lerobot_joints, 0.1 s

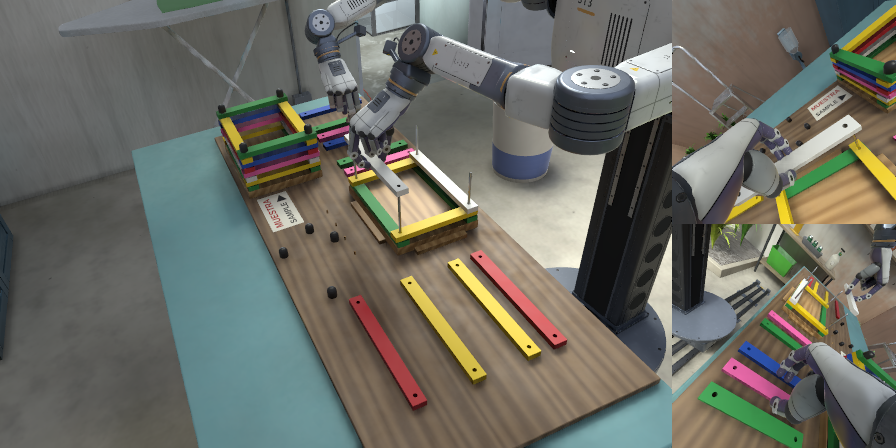R joints 62 84 -77 83 127 -75 -95, 425 -480 65, 0 0 -100, 10 100 0, 29, tips 15 25 124, 23 69 125, 6 69 125, -10 41 66, -21 39 60. L joints 89 4 -90 89 53 -84 81, 560 -116 169, 0 0 -100, -99 10 0, 19, tips 14 -29 124, 23 -63 125, 6 -63 125, -10 -42 56, -22 -41 51. Torso joints 667. Base. Camera 999 694 756, -31 -72 -63, -88 46 -10
{"right_j1.pos": 61.9, "right_j2.pos": 83.8, "right_j3.pos": -77.1, "right_j4.pos": 83.5, "right_j5.pos": 127.1, "right_j6.pos": -74.8, "right_j7.pos": -95.5, "right_grip.pos": 31, "right_thumb_x.pos": 15.1, "right_thumb_y.pos": 24.7, "right_thumb_z.pos": 124.5, "right_index_x.pos": 23.4, "right_index_y.pos": 69.3, "right_index_z.pos": 125.0, "right_middle_x.pos": 5.9, "right_middle_y.pos": 68.9, "right_middle_z.pos": 125.2, "right_ring_x.pos": -9.9, "right_ring_y.pos": 40.5, "right_ring_z.pos": 66.3, "right_little_x.pos": -21.5, "right_little_y.pos": 39.2, "right_little_z.pos": 59.7, "left_j1.pos": 89.4, "left_j2.pos": 3.8, "left_j3.pos": -90.0, "left_j4.pos": 88.9, "left_j5.pos": 52.8, "left_j6.pos": -83.7, "left_j7.pos": 81.4, "left_grip.pos": 19, "left_thumb_x.pos": 14.4, "left_thumb_y.pos": -29.3, "left_thumb_z.pos": 124.1, "left_index_x.pos": 23.3, "left_index_y.pos": -63.0, "left_index_z.pos": 125.1, "left_middle_x.pos": 5.9, "left_middle_y.pos": -63.1, "left_middle_z.pos": 124.8, "left_ring_x.pos": -10.2, "left_ring_y.pos": -41.8, "left_ring_z.pos": 56.1, "left_little_x.pos": -21.6, "left_little_y.pos": -41.0, "left_little_z.pos": 51.4, "t1.pos": 667.0, "forward.pos": 0.0, "left.pos": 0.0, "turn_left.pos": 0.0}

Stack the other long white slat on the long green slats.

{"right_j1.pos": 61.9, "right_j2.pos": 83.9, "right_j3.pos": -77.1, "right_j4.pos": 83.5, "right_j5.pos": 127.1, "right_j6.pos": -74.8, "right_j7.pos": -95.5, "right_grip.pos": 31, "right_thumb_x.pos": 15.3, "right_thumb_y.pos": 24.5, "right_thumb_z.pos": 124.5, "right_index_x.pos": 23.4, "right_index_y.pos": 69.3, "right_index_z.pos": 125.0, "right_middle_x.pos": 5.9, "right_middle_y.pos": 69.1, "right_middle_z.pos": 125.3, "right_ring_x.pos": -9.9, "right_ring_y.pos": 40.6, "right_ring_z.pos": 66.5, "right_little_x.pos": -21.3, "right_little_y.pos": 39.2, "right_little_z.pos": 59.8, "left_j1.pos": 88.9, "left_j2.pos": 3.0, "left_j3.pos": -90.2, "left_j4.pos": 88.8, "left_j5.pos": 52.3, "left_j6.pos": -83.7, "left_j7.pos": 82.1, "left_grip.pos": 4, "left_thumb_x.pos": 17.0, "left_thumb_y.pos": -47.6, "left_thumb_z.pos": 118.4, "left_index_x.pos": 22.6, "left_index_y.pos": -52.8, "left_index_z.pos": 122.3, "left_middle_x.pos": 5.5, "left_middle_y.pos": -54.2, "left_middle_z.pos": 121.2, "left_ring_x.pos": -10.0, "left_ring_y.pos": -41.7, "left_ring_z.pos": 56.4, "left_little_x.pos": -21.2, "left_little_y.pos": -41.0, "left_little_z.pos": 51.4, "t1.pos": 667.1, "forward.pos": 0.0, "left.pos": 0.2, "turn_left.pos": 0.0}
